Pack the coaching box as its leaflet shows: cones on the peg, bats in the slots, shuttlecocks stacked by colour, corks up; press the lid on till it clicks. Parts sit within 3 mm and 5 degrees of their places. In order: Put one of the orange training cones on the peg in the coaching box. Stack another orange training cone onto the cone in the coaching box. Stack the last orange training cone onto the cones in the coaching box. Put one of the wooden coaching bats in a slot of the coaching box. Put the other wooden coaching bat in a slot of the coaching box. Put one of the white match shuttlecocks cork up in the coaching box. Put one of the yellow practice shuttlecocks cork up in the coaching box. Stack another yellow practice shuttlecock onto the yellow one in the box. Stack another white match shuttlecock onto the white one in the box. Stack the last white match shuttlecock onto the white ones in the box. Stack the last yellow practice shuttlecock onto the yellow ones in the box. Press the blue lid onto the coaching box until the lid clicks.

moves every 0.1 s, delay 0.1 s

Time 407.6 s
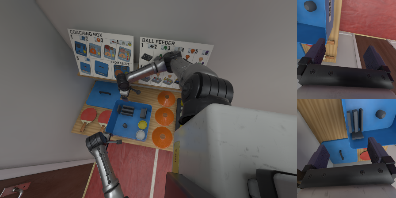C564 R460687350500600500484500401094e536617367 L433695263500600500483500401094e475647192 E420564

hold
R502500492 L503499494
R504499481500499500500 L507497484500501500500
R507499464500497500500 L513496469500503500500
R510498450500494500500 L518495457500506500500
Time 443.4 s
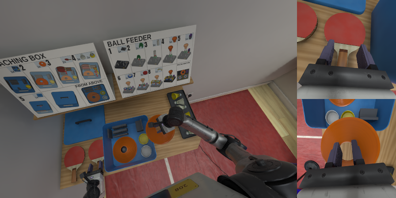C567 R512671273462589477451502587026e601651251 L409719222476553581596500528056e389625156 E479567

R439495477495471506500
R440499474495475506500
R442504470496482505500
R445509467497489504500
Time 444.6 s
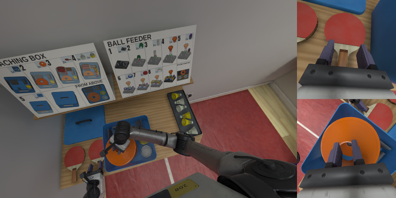C567 R456675244472582451414500550026e547656253 L409719222476553581596500528056e389625156 E479567

hold
hold
R501499502497500501500
R502499504495500502500
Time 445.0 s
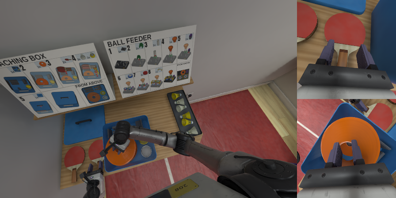C567 R456675245472582450413500550026e547656253 L409719222476553581596500528056e389625156 E479567

R502500504496500501500
hold
hold
hold
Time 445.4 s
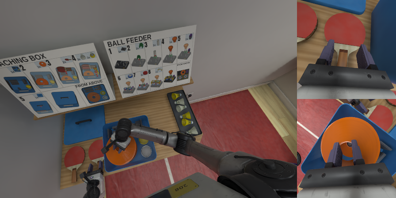C567 R456675246471579446413502550026e548656254 L409719222476553581596500528056e389625156 E479567

R500511500 L499509500500501500500e502505506
R499524499499500500500 L499518499
R499538498 L500521500500501500500
R498547497e502502495 L501519499
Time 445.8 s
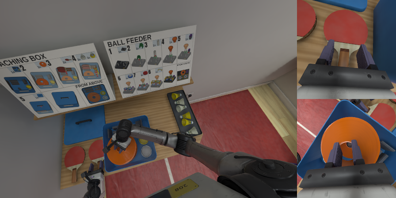C567 R456682246471579446413502550026e548656253 L409724222477553582596500527056e391627157 E479567

R497551496e500502495 L499515500
R497550497e496501494 L499511500
R498543497 L500508500
R499534498 L500507499500500500460
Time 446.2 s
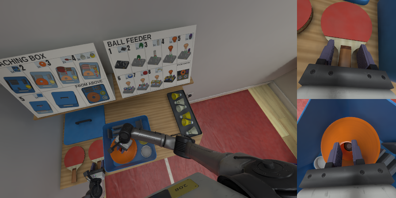C567 R455703244471579445413503550026e547657250 L409730222477553582596500527056e394632159 E479567

R499525499 L500504500500500500460
R499520499 L500501500500500500460
R499515499
R499511500 L500500500500500500460
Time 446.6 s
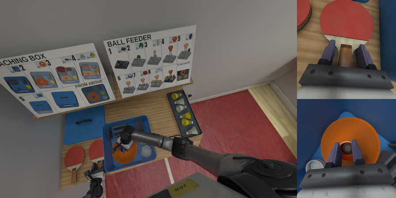C567 R454714243471579445413502550026e545656248 L409732222477553582596500527047e395633160 E479567

R500508500 L500500500
R499506500
hold
R500501500
